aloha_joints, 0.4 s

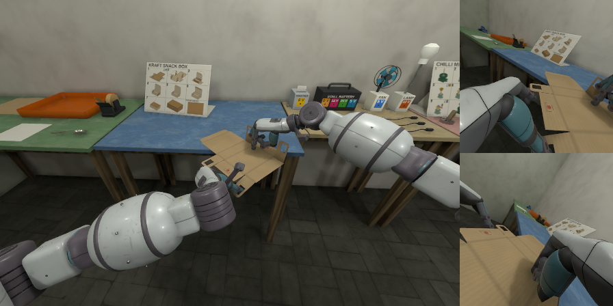R joints 103 46 -65 84 106 -45 -40, 889 -136 817, 18 32 -93, 44 82 37, 0, tips 30 54 100, 26 60 154, 8 54 93. L joints 86 33 -69 125 3 -97 135, 726 -2 780, 55 -46 -70, -65 -76 -1, 115, tips 21 10 153, 29 -123 155, 6 -126 154. Torso joints 273. Base. Head -2 36. Camera 266 -4 1237, 81 -3 -59, -4 -100 0
[1.499, 0.574, -1.205, 2.190, 0.052, -1.693, 2.351, 0.96, 0.021, 0.010, 0.153, 0.029, -0.123, 0.155, 0.006, -0.126, 0.154, 1.796, 0.797, -1.140, 1.469, 1.856, -0.788, -0.703, 0.00, 0.030, 0.054, 0.100, 0.026, 0.060, 0.154, 0.008, 0.054, 0.093, 0.273, 0.000, 0.000, 0.000, -0.042, 0.628]

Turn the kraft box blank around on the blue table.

[1.501, 0.571, -1.203, 2.185, 0.053, -1.692, 2.349, 0.96, 0.021, 0.010, 0.153, 0.029, -0.127, 0.154, 0.006, -0.127, 0.154, 1.793, 0.795, -1.142, 1.467, 1.853, -0.787, -0.703, 0.00, 0.030, 0.054, 0.099, 0.027, 0.058, 0.153, 0.008, 0.054, 0.094, 0.273, 0.000, 0.000, 0.000, -0.042, 0.628]
